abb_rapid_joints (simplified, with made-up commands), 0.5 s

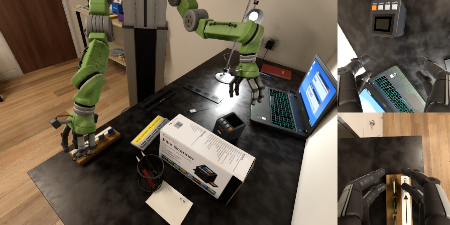R joints 0 31 4 51 138 81 -62, 675 -271 799, 31 -31 -90, -72 -69 -1, 33, tips 18 -25 146, 18 24 147, -18 24 146, -18 -24 146. L joints 24 -20 70 53 30 -98 24, 523 399 894, 31 15 -94, -90 -28 -34, 100, tips 18 58 146, 18 -58 147, -18 -58 147, -18 58 147. Torso joints 759. Base. Camera 1058 -51 1303, -73 17 -66, 15 99 8
T_ROB_R: MoveAbsJ [-0.3,31.2,3.8,51.2,137.6,80.8,-61.8], v10, fine, tool0;
T_ROB_R: g_MoveTo 33.2;
T_ROB_R: Set_thumb [18.4,-24.8,146.4];
T_ROB_R: Set_index [18.4,24.4,146.7];
T_ROB_R: Set_middle [-18.4,24.4,146.4];
T_ROB_R: Set_ring [-18.4,-24.3,146.3];
T_ROB_L: MoveAbsJ [24.5,-20.4,69.5,52.6,29.7,-98.1,23.6], v10, fine, tool0;
T_ROB_L: g_MoveTo 100.0;
T_ROB_L: Set_thumb [18.1,57.7,146.3];
T_ROB_L: Set_index [18.4,-58.2,146.8];
T_ROB_L: Set_middle [-18.4,-57.8,146.6];
T_ROB_L: Set_ring [-18.4,58.2,146.6];
Set_torso [758.6];
Set_base [0.0,0.0,0.0];

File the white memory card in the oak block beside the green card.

T_ROB_R: MoveAbsJ [-1.1,22.7,10.5,61.8,134.0,91.7,-68.2], v100, fine, tool0;
T_ROB_R: g_MoveTo 34.0;
T_ROB_R: Set_thumb [18.4,-24.8,147.1];
T_ROB_R: Set_index [18.4,24.4,146.9];
T_ROB_R: Set_middle [-18.4,24.6,146.5];
T_ROB_R: Set_ring [-18.4,-24.4,146.5];
T_ROB_L: MoveAbsJ [24.5,-20.5,69.6,52.8,29.8,-98.2,23.6], v10, fine, tool0;
T_ROB_L: Set_thumb [18.1,58.2,146.3];
T_ROB_L: Set_index [18.4,-58.3,146.8];
T_ROB_L: Set_middle [-18.4,-58.5,146.5];
T_ROB_L: Set_ring [-18.4,58.5,146.6];
Set_base [0.0,-0.2,0.0];
